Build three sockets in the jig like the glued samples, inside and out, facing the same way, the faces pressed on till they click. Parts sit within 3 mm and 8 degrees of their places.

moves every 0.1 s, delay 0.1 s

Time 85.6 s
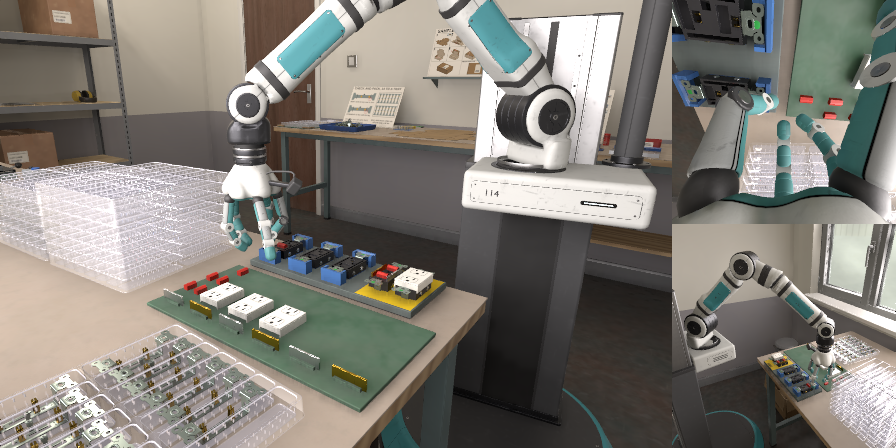C517 R461566450500600500401500484027t500476647i612463629m514520647r490513647l432478647e542443469

R488504487500467500500
R492509491500477500500
R496513495499488500500
R499509498499495501500
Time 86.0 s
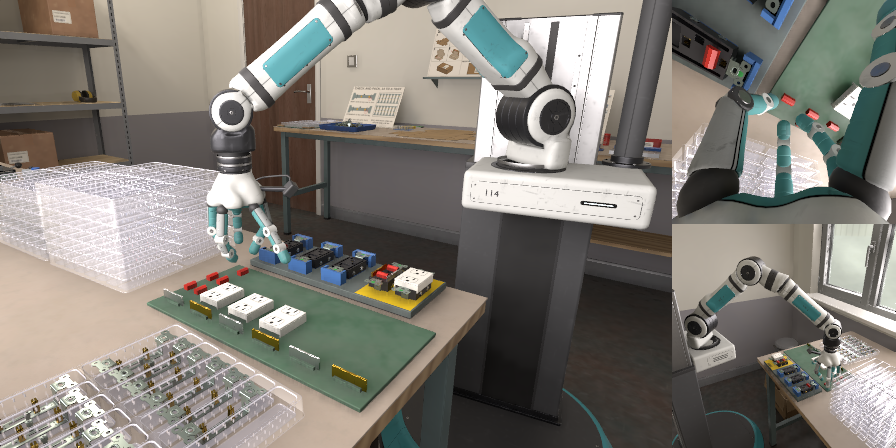C517 R456569445501600500417501444027t500476647i612463629m514520647r490513647l432478647e538448466

R501502501500499501500
hold
hold
hold
R501504500
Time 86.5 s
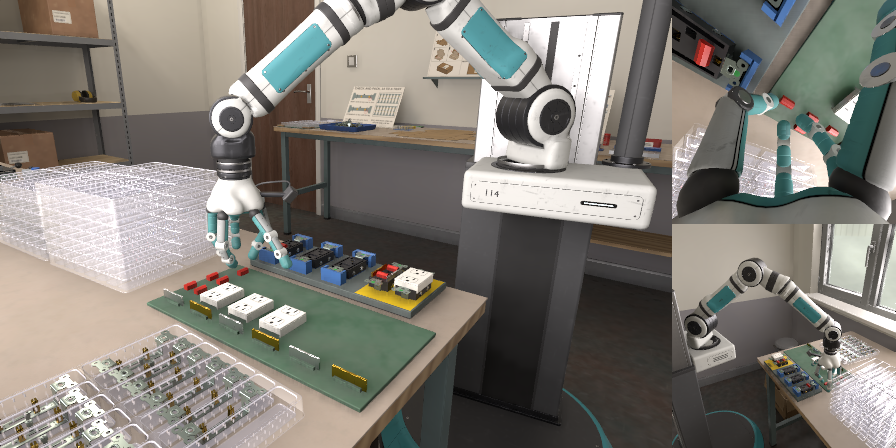C517 R456571445500600500418500442027t500476647i612463629m514520647r490513647l432478647e537450465

R501509500
R501510500
R501508500
R501504500
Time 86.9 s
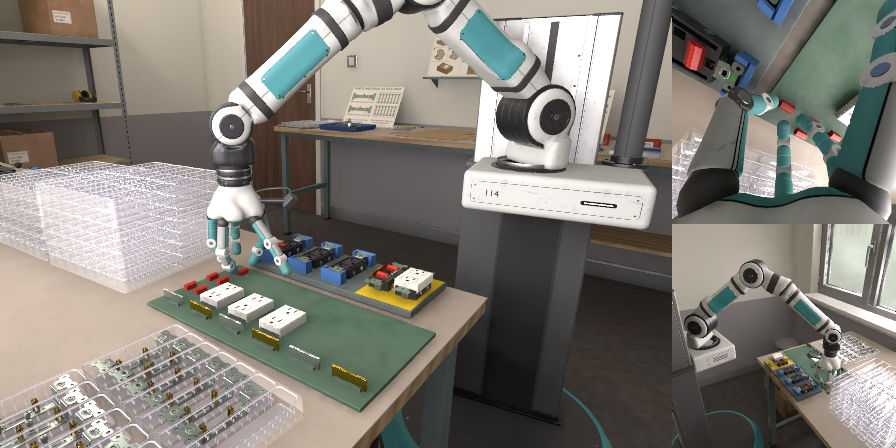C517 R456574445500600500418500443027t500476647i612463629m514520647r490513647l432478647e535451465

hold
hold
Rt500506500m497495500
hold
hold
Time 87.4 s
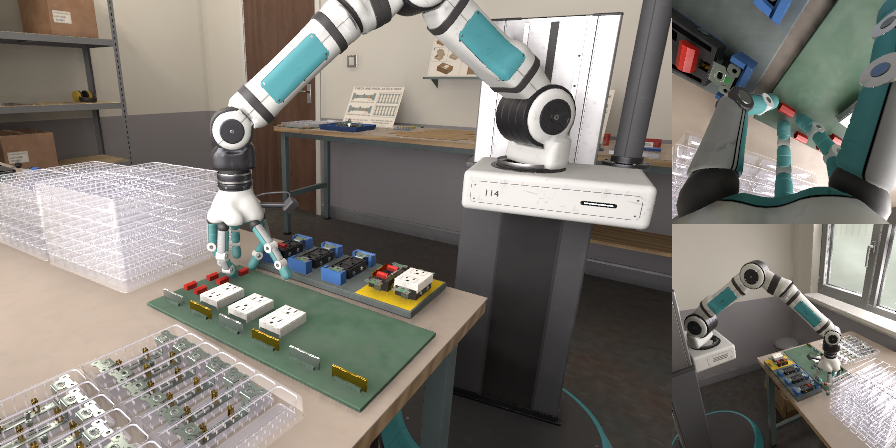C517 R456576445500600500418500443026t500476647i612463629m514519647r490513647l432478647e535452465

hold
hold
hold
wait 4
R502487501500498500500
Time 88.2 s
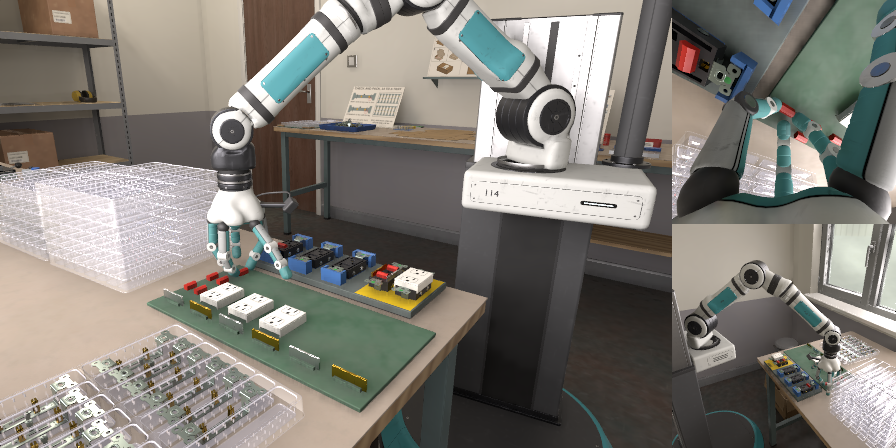C517 R456576445500600500418500443020t500481647i612463629m511515647r490513647l432478647e535452465

R503476503500495500500
R509473510500484500500
R515478516500472500500
R518486519500465500500
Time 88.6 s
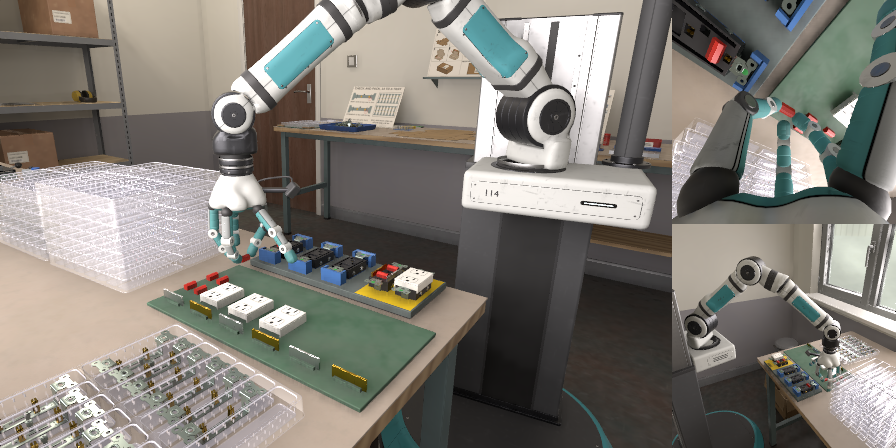C517 R457568447500600500426500433020t500481647i612463629m511515647r490513647l432478647e539447466

R520495521500462500500
R520499522500461500500
R520499522500460500500
R520498522500460500500
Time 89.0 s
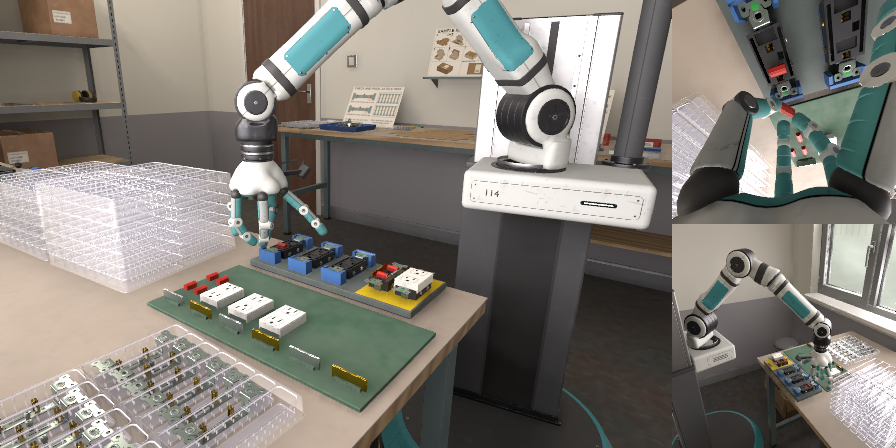C517 R466565455500600500474500403020t500481647i612463629m511515647r490513647l432478647e545440471

R520498521501461500500
R519499520501463500500
R517500518500466500500
R512503514500475500500
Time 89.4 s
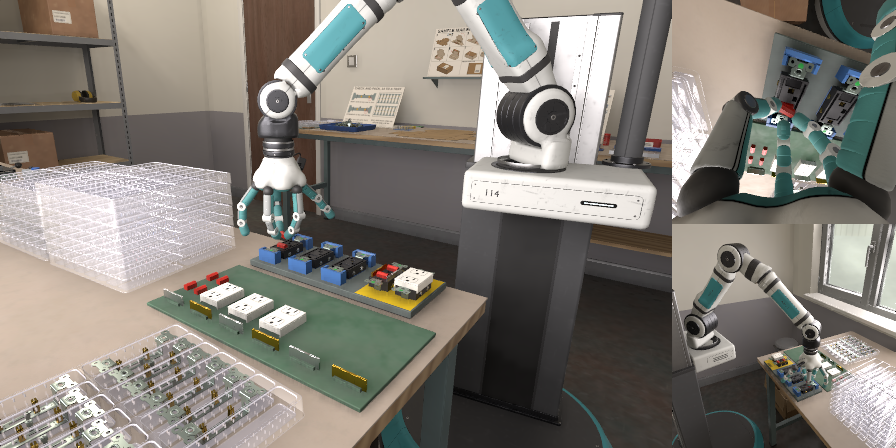C517 R474564465500600500533500406020t500481647i612463629m511515647r490513647l432478647e551436475

R508506508500485500500
R504504503500493500500
R501501501
hold
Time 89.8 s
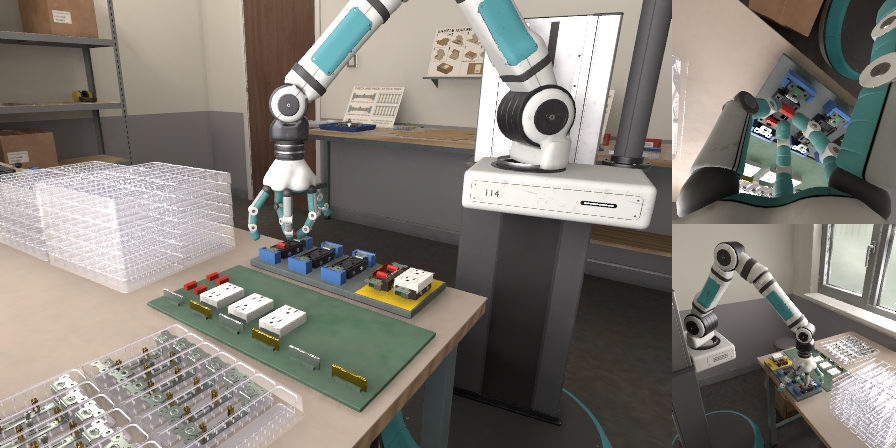C517 R478566469500600499557500418020t500481647i612463629m511515647r490513647l432478647e552435477

hold
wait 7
R501502500
R502504500
R502504500
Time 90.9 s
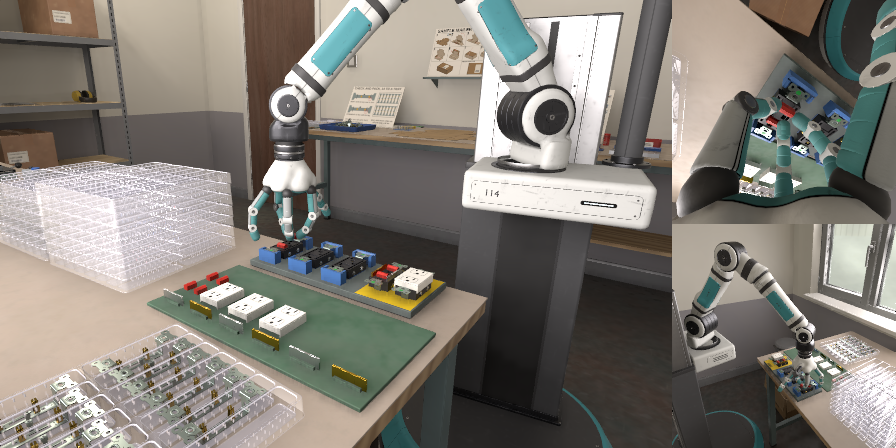C517 R478567469500600500557500418020t500481647i612463629m511515647r490513647l432478647e552435477

R501503501
R501502501
R501502500
hold
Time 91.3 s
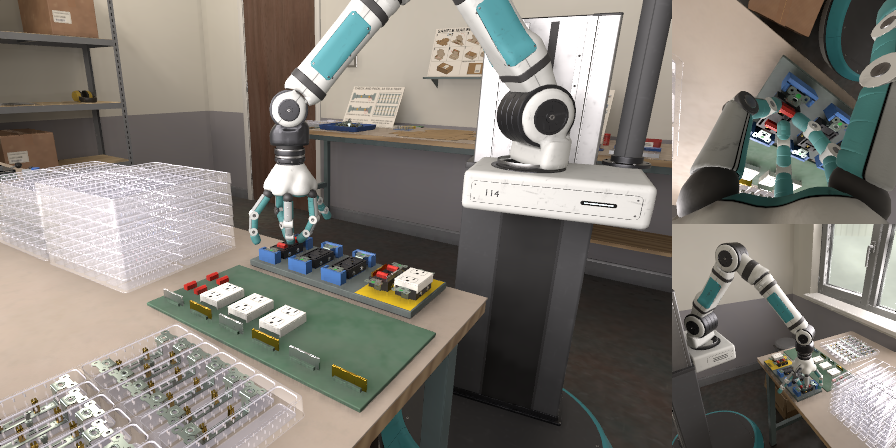C517 R478569469500600500557500418020t500481647i612463629m511515647r490513647l432478647e551435477

hold
hold
hold
Rt500494500m503505500
hold
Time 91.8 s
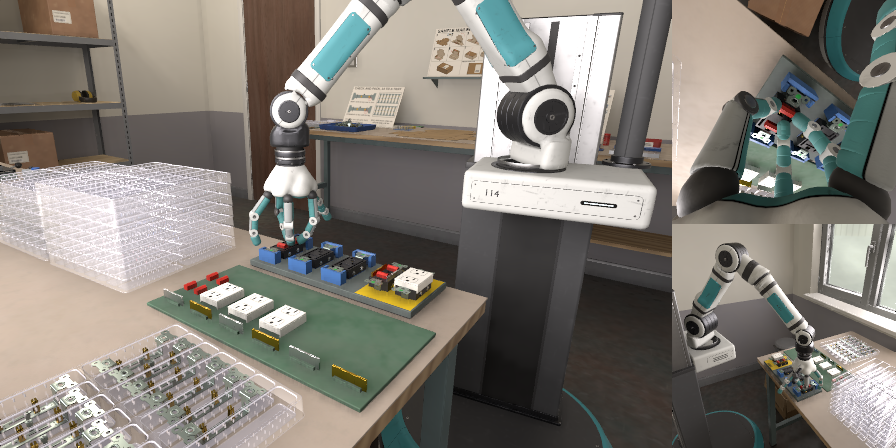C517 R478569469500600500557500418020t500481647i612463629m511515647r490513647l432478647e551436476

hold
hold
hold
hold
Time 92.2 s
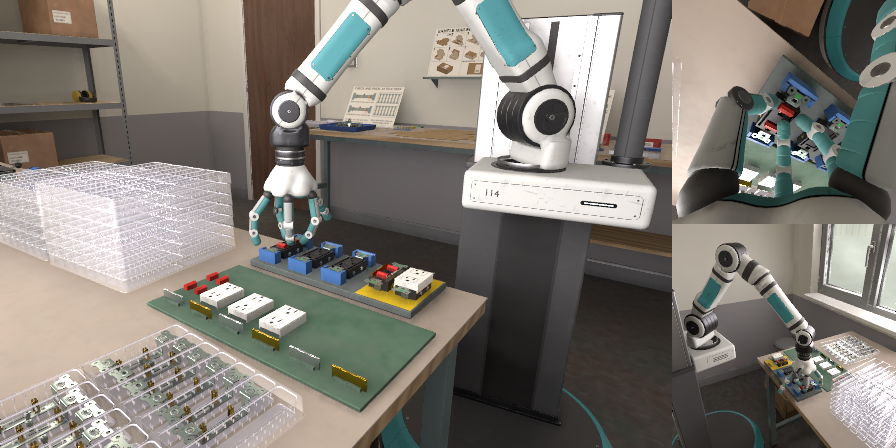C517 R478569469500600500557500418028t500475647i612463629m514520647r490513647l432478647e551436476

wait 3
R497492498500504500500
R493487494500510500500
R486490487500520500500
R478496480500529500500
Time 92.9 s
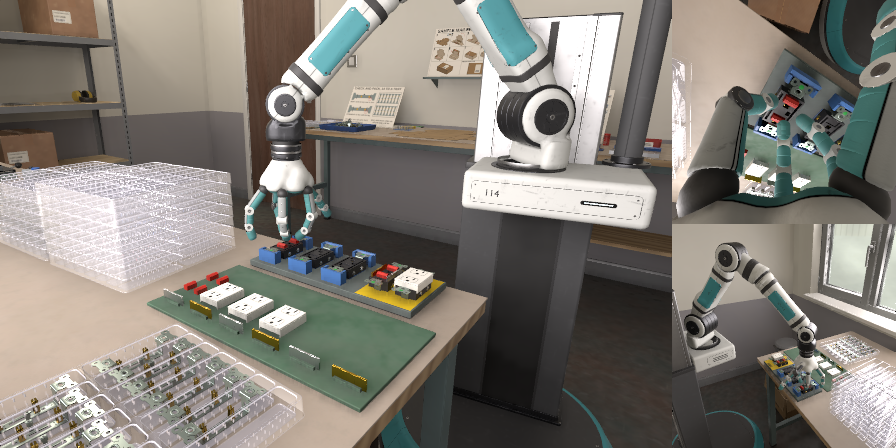C517 R476566467500600500547500412028t500475647i612463629m514520647r490513647l432478647e551435476

R473499476500535499500
R471500475500538500500
R470500475500539500500
R470499475500539500500
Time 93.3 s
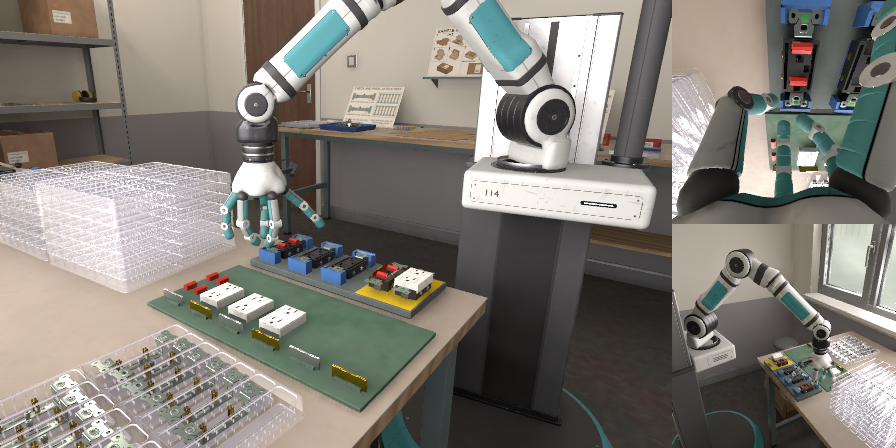C517 R463566456500600500494500400028t500475647i612463629m514520647r490513647l432478647e544441472

R471499474500539501500
R471499475500539501500
R473501476499537501500
R477504480499532501500
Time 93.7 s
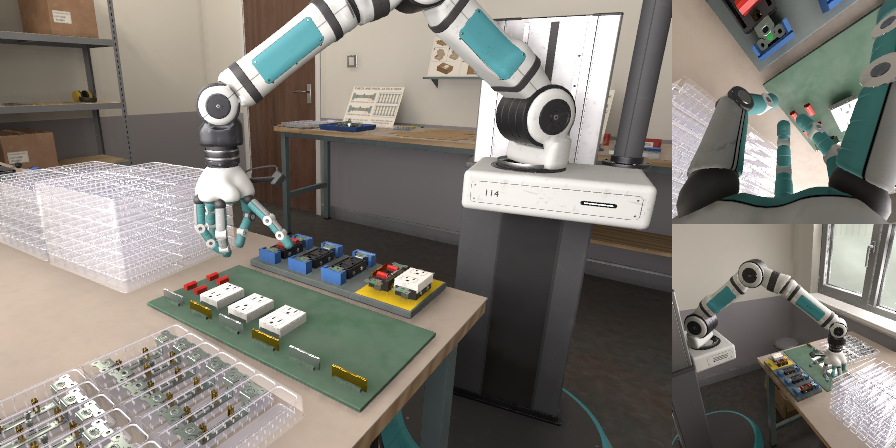C517 R449566445501600501438501421028t500475647i612463629m514520647r490513647l432478647e536451466

R485509486500522500500
R492513493500512500500
R498509498
hold
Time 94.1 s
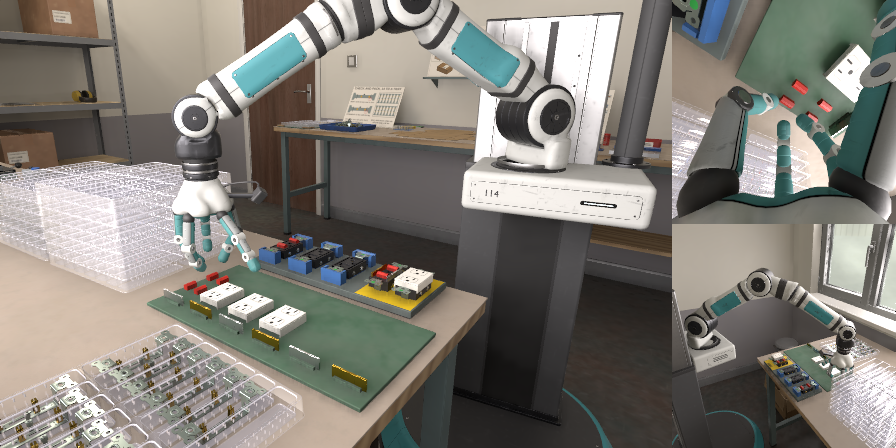C517 R443571439501600501418501442028t500475647i612463629m514520647r490513647l432478647e530459463

hold
hold
hold
R500504500
R500509500
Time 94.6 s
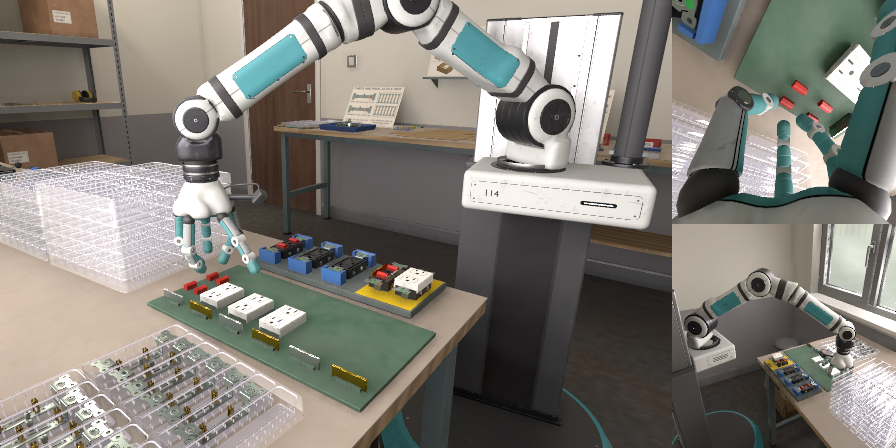C517 R443571439501600500419501442028t500475647i612463629m514520647r490513647l432478647e529460462

R501511500
R501508500
R502504500
hold
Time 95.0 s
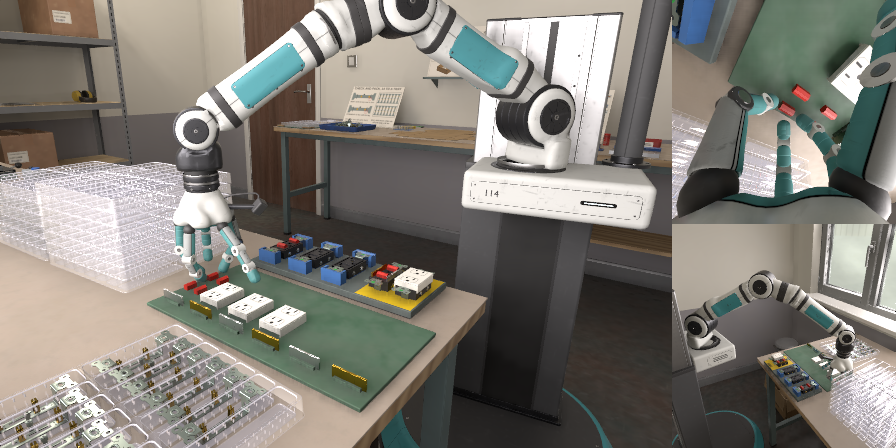C517 R443575439501600500419501442028t500475647i612463629m514520647r490513647l432478647e528462462

R501499501
hold
Rt500506500m497495500
hold
hold
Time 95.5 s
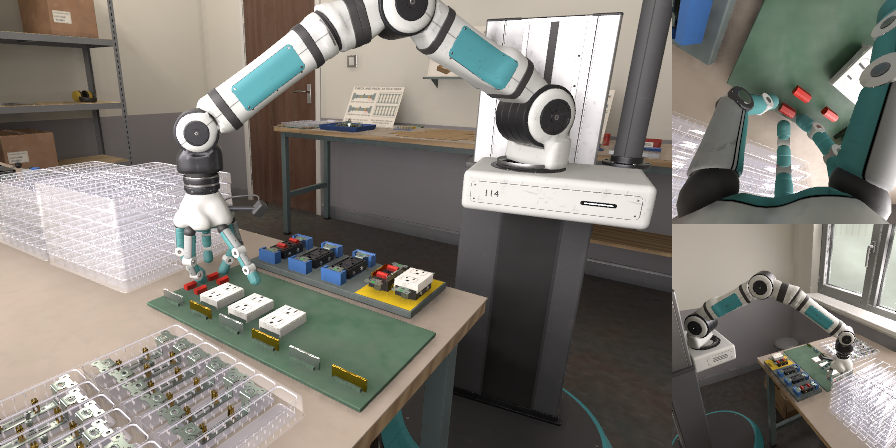C517 R443576439501600500419501442027t500476647i612463629m514519647r490513647l432478647e528462462

hold
Rt500501500
hold
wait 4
R503486501500502500500
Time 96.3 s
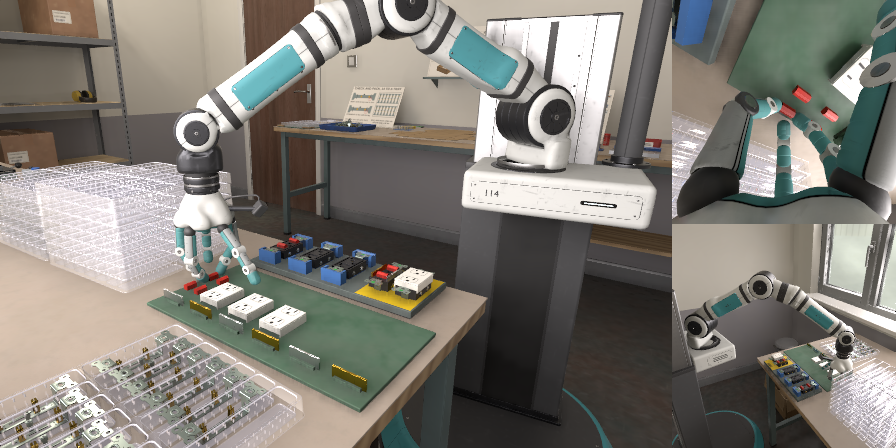C517 R443576439500600500419501442020t500482647i612463629m511515647r490513647l432478647e528462462

R507474502500506500500
R518473505500516501500
R530479509500528500500
R539487511500535500500
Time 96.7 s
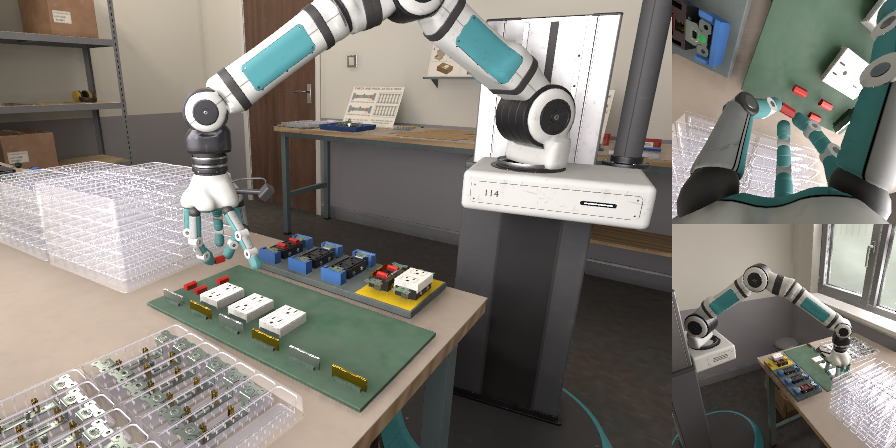C517 R448567441500600500409500458020t500482647i612463629m511515647r490513647l432478647e533455463

R542495512500539500500
R543499512500540499500
R543499512500540499500
R543499512500540500500
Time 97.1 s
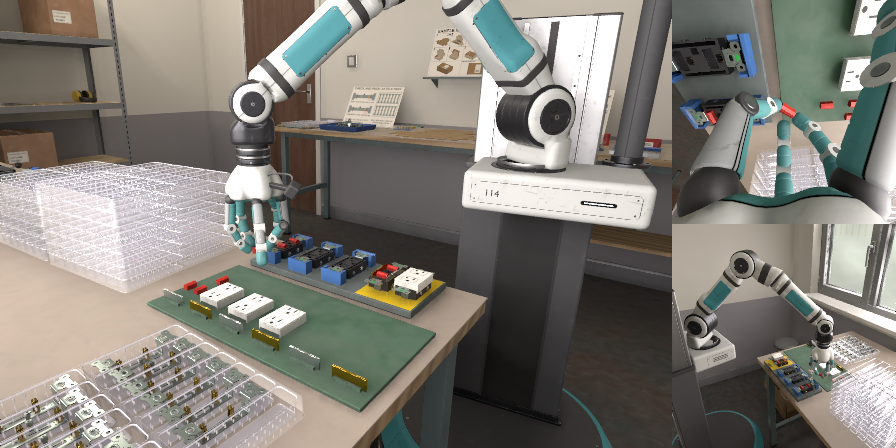C517 R467565446500600500401500516020t500482647i612463629m511515647r490513647l432478647e544442466

R543499513500540500500
R540499512500537499500
R535499510500533499500
R525503507500524500500
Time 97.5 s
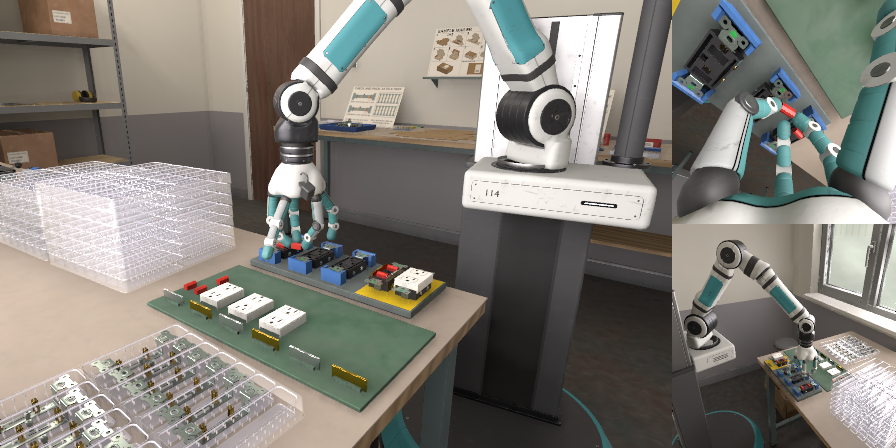C517 R485565451500600500427500568020t500482647i612463629m511515647r490513647l432478647e556433470

R516506505500514500500
R507504503500506500500
R502501501500502499500
hold
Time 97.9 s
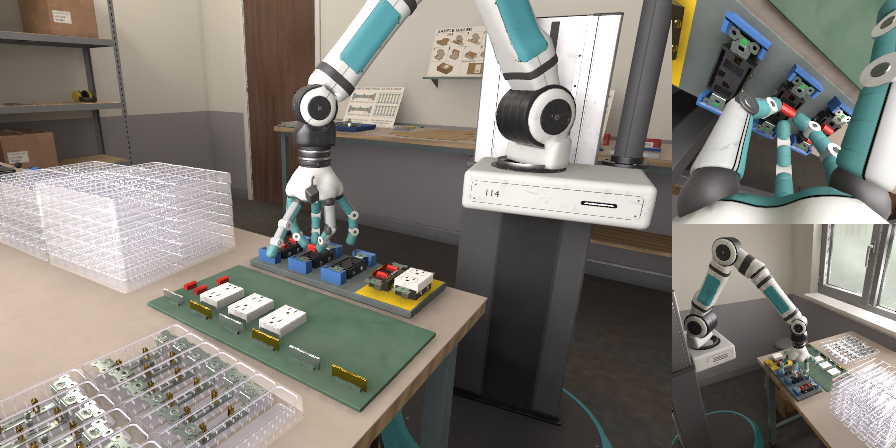C517 R491567452500600500442500581020t500482647i612463629m511515647r490513647l432478647e559431471

hold
hold
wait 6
R500502500
R500504500
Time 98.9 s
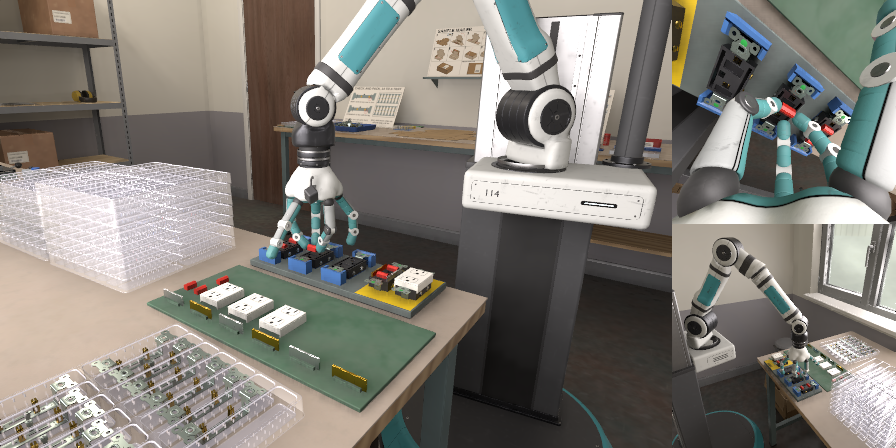C517 R491567452501600500442500581020t500482647i612463629m511515647r490513647l432478647e559431471

R501504500
R501503500
hold
R500501500
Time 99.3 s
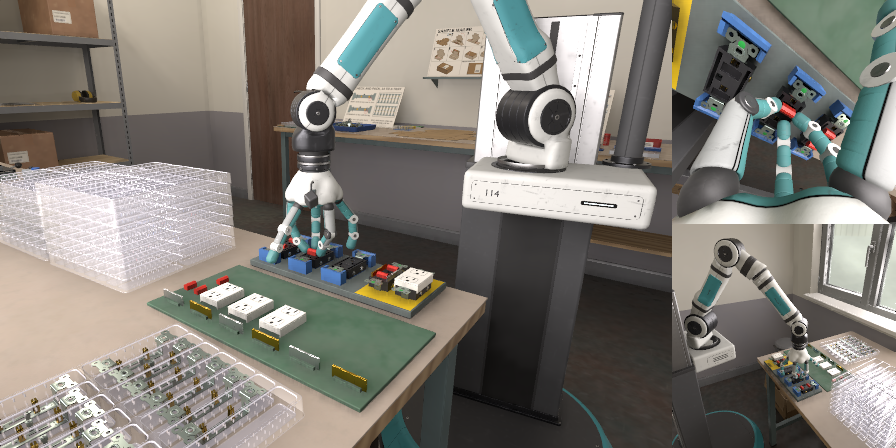C517 R491569452501600500442500581020t500482647i612463629m511515647r490513647l432478647e558432470

hold
hold
R501499501
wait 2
Rt500494500m503504500
hold
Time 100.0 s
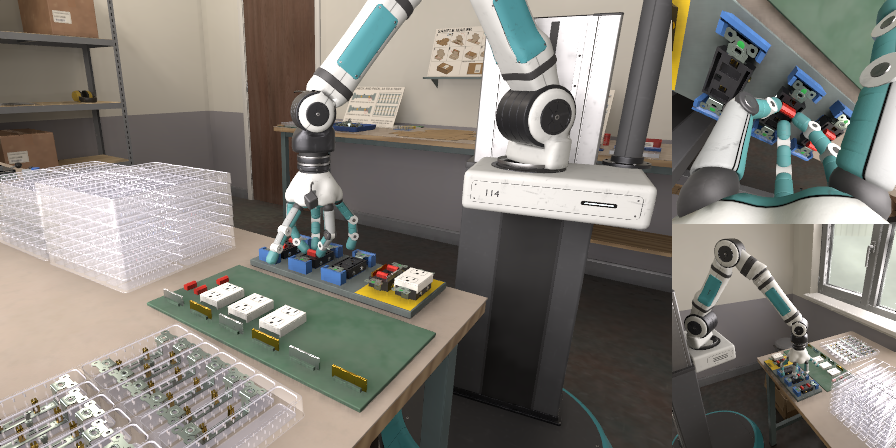C517 R491569452501600500442500581020t500482647i612463629m511515647r490513647l432478647e558432470

hold
hold
hold
hold
hold
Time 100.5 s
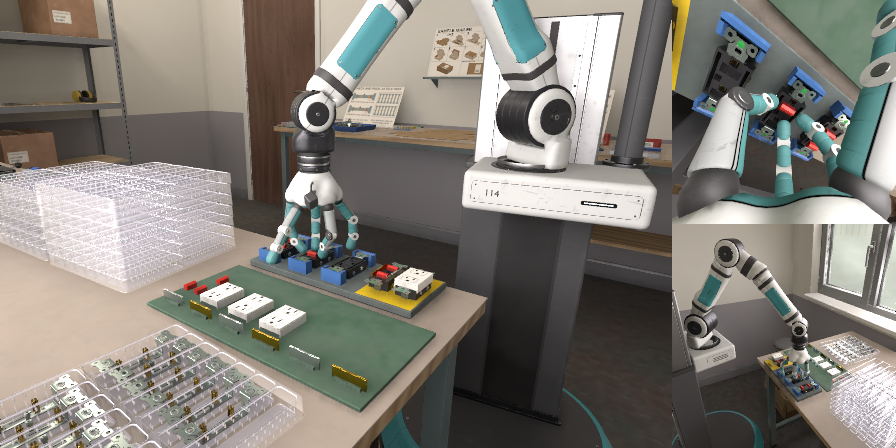C517 R491569452501600500442500581027t500476647i612463629m514519647r490513647l432478647e558432470

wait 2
R496493498500497501500
R489487496500491501500
R477490491500481500500
R466496486500471499500
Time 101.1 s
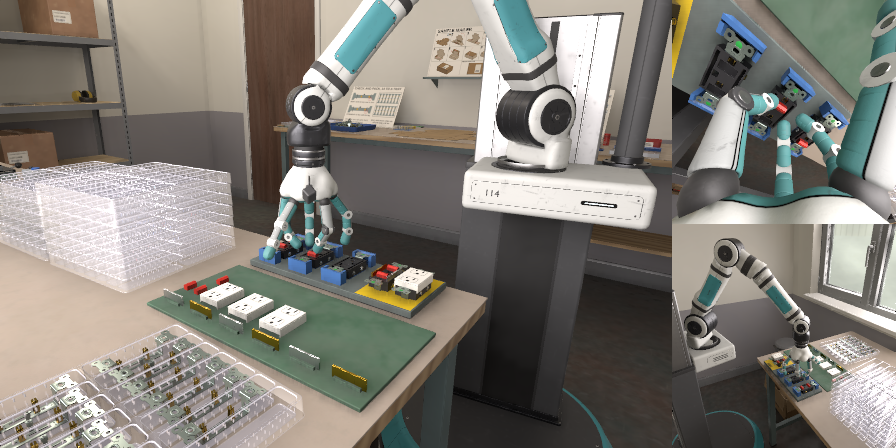C517 R487566451500600500434500575027t500476647i612463629m514519647r490513647l432478647e558432470

R457500482500464500500
R453500480500461500500
R453499479500460500500
R453499480499460501500
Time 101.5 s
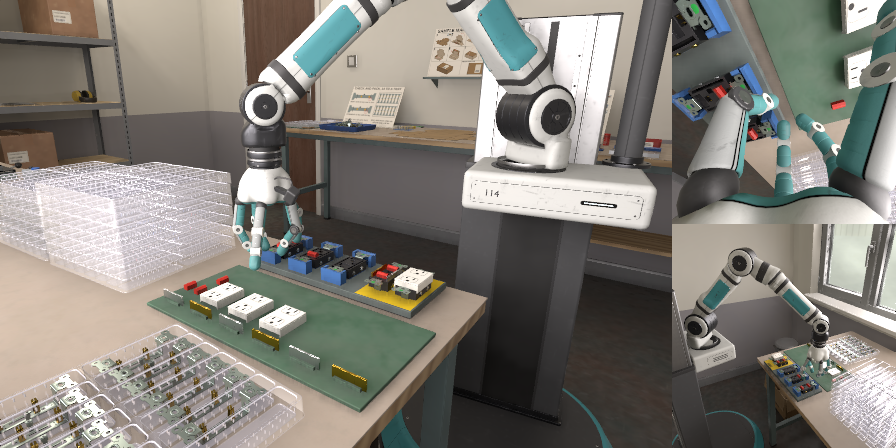C517 R467566443501600501404501528027t500476647i612463629m514519647r490513647l432478647e547440466

R452499481499460501500
R453499481500461501500
R457501482500464501500
R463503484499469501500
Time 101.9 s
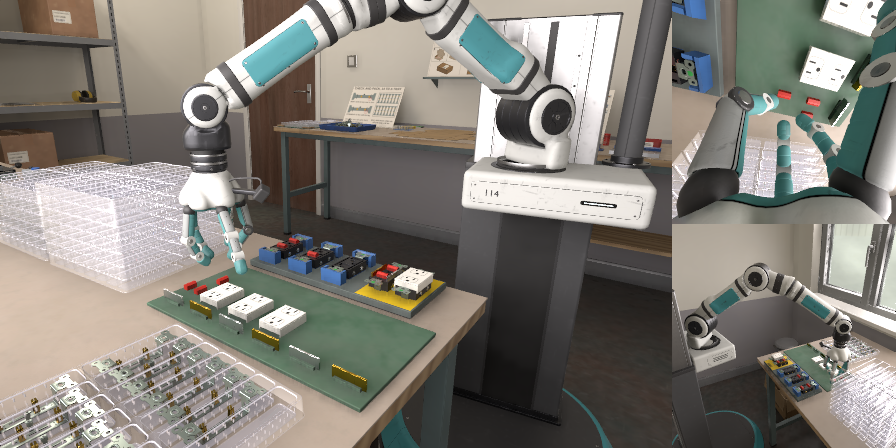C517 R446566434501600500405501468027t500476647i612463629m514519647r490513647l432478647e534455461

R476509489499479501500
R488513495500488501500
R496508498500495501500
hold
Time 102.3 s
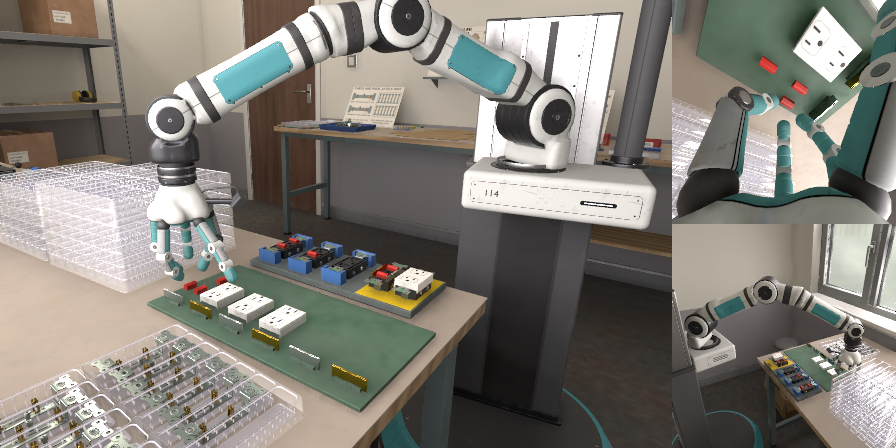C517 R436571430501600500418501443027t500476647i612463629m514519647r490513647l432478647e526468458

R501499500
hold
hold
hold
R501504501
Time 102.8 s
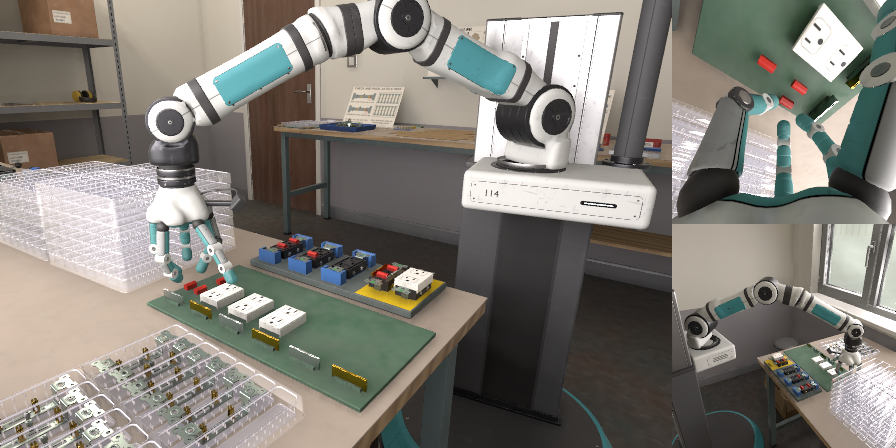C517 R436571430500600500418500443027t500476647i612463629m514519647r490513647l432478647e525469458

R501509501
R502511501
R502508500
R501504500
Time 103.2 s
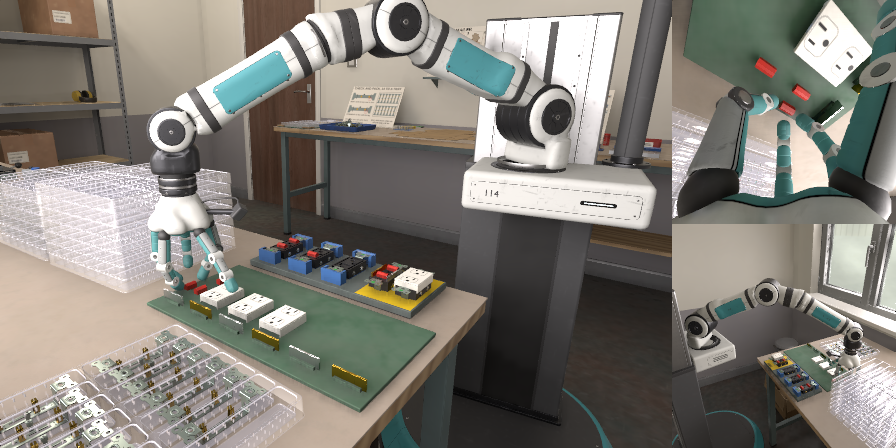C517 R436575430500600500418500443027t500476647i612463629m514519647r490513647l432478647e525470458

hold
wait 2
Rt500506500m497496499
hold
hold
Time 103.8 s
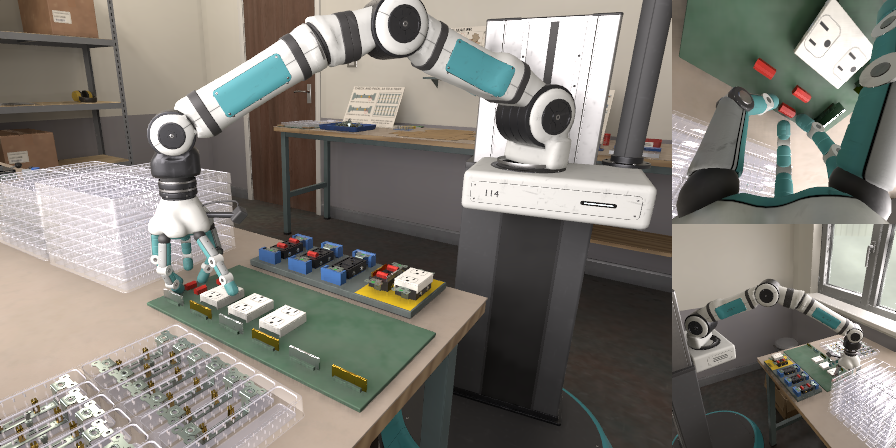C517 R436576430500600500418500443026t500477647i612463629m514519647r490513647l432478647e524471458

hold
Rm499499500
hold
hold
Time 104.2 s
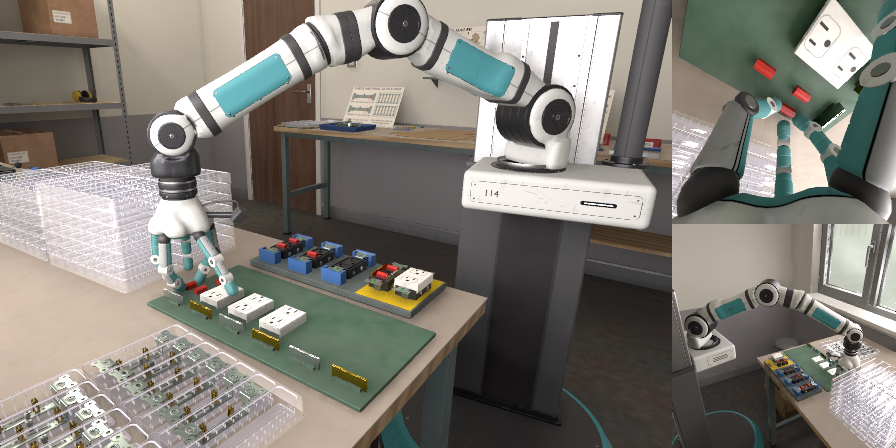C517 R436576430500600500418500443020t500482647i612463629m511515646r490513647l432478647e524471458

hold
hold
R503486501500498500500
R508474504500494500500
R522472511500484500500
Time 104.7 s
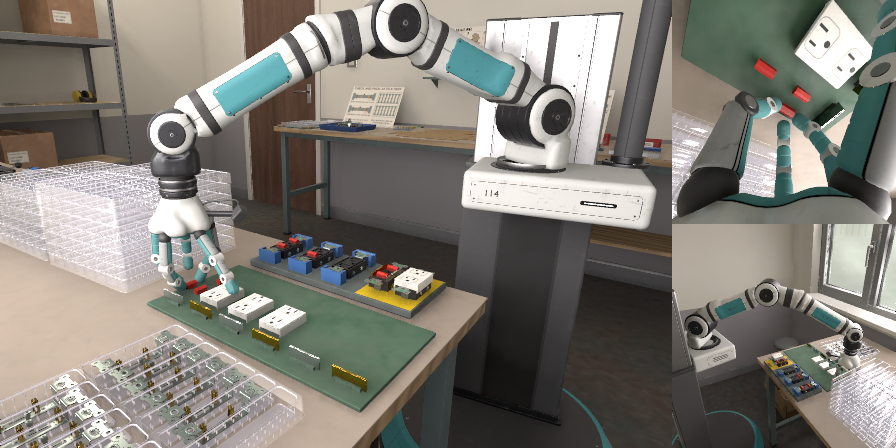C517 R436574430500600500419500442020t500481647i612463629m511515646r490513647l432478647e525470458

R537478517500473500500
R546487522500465500500
R551495525500461500500
R553499526500459500500
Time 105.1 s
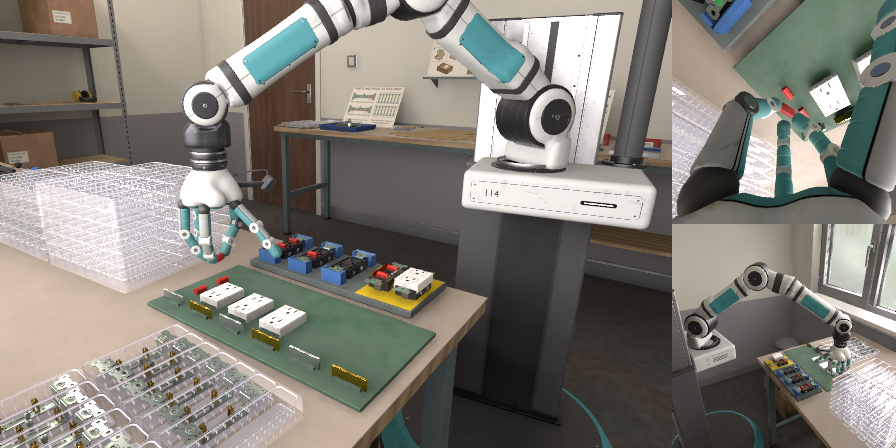C517 R450565436500600500446500416020t500481647i612463629m511515646r490513647l432478647e536452462

R554499526501458499500
R554499525501458499500
R553499525500460499500
R549499524500463499500
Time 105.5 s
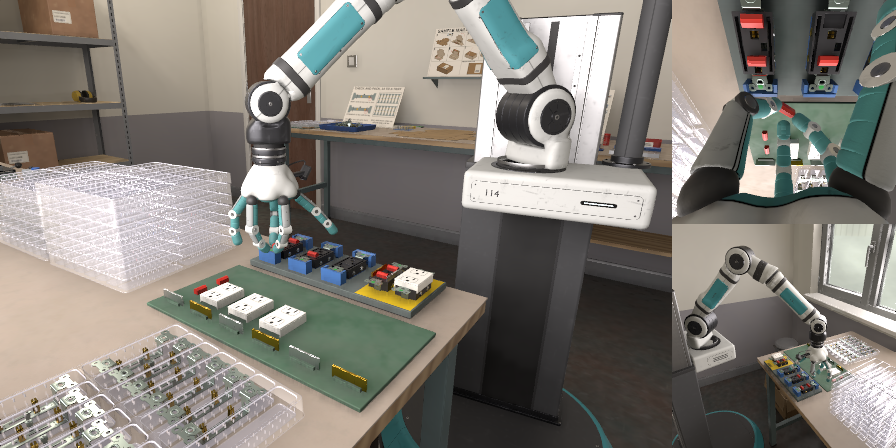C517 R474565448500600500508500400020t500481647i612463629m511515646r490513647l432478647e550437468

R542499520500468500500
R529503514501477500500
R517506509501486499500
R508505504500494499500
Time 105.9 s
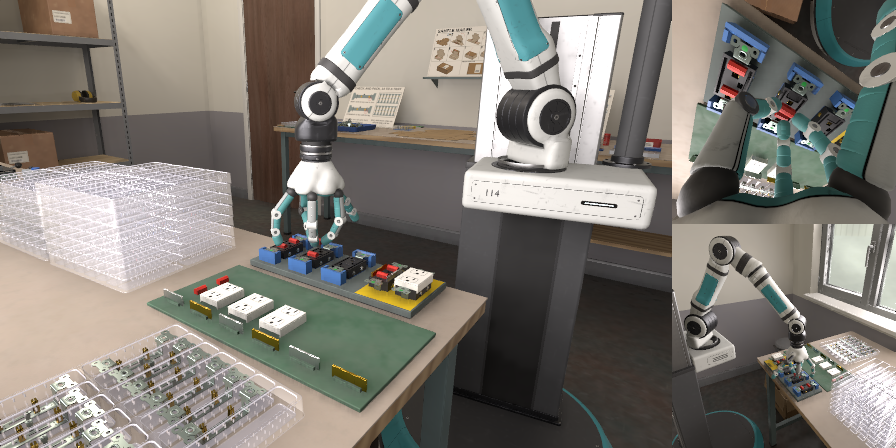C517 R492565456499600500553500415020t500481647i612463629m511515646r490513647l432478647e561430472

hold
R500499500500500500500
R500499500
hold
hold
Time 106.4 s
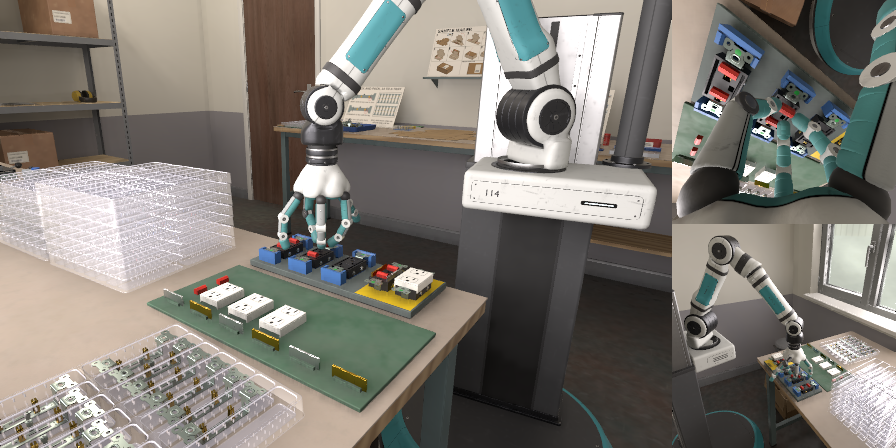C517 R494567457500600500557500418020t500481647i612463629m511515646r490513647l432478647e562430473

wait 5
R500502500
R500505500
R501504500
R501502501
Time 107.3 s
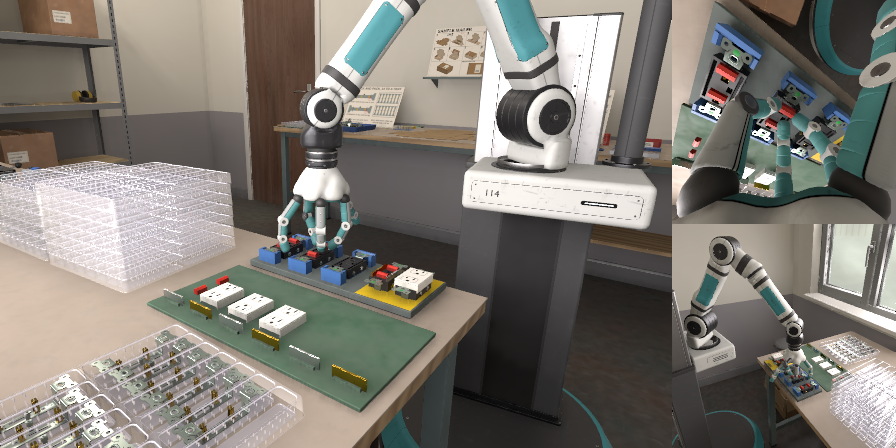C517 R494568457500600500557500418020t500481647i612463629m511515646r490513647l432478647e561430472

R500502501
hold
hold
hold
Rt500494500m503505500
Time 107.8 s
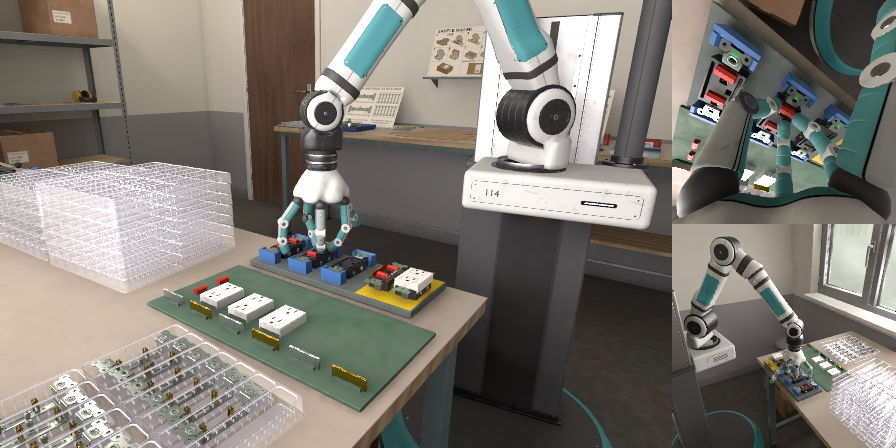C517 R494569457500600500557500418020t500481647i612463629m511515646r490513647l432478647e560431472

hold
Rm503504500
hold
hold
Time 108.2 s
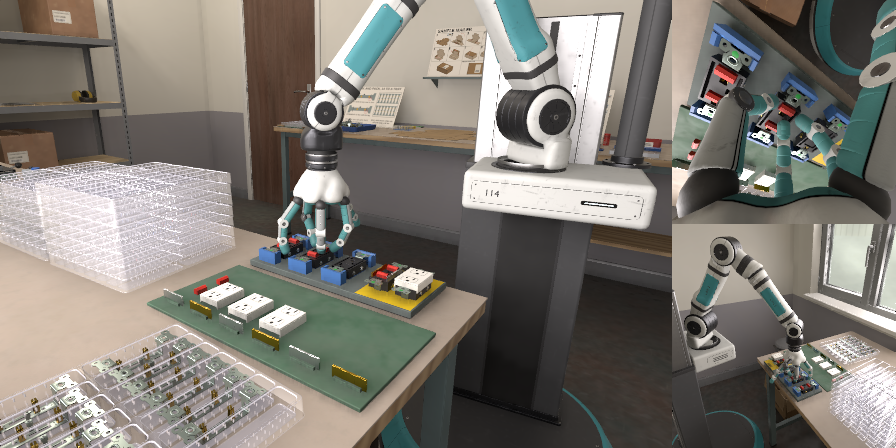C517 R494569457500600500557500418027t500476647i612463629m514520646r490513647l432478647e560431472

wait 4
R497493498500504500500
R491487495500509500500
R481490491500519500500
R471497486500530500500
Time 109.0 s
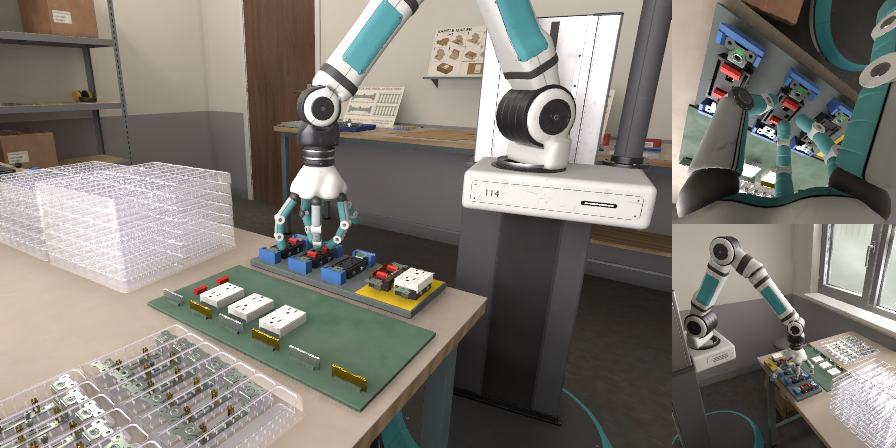C517 R492566456500600500552500414027t500476647i612463629m514520646r490513647l432478647e560430472

R465500483500536500500
R462500481500539500500
R461499481500540500500
R461499481500540500500
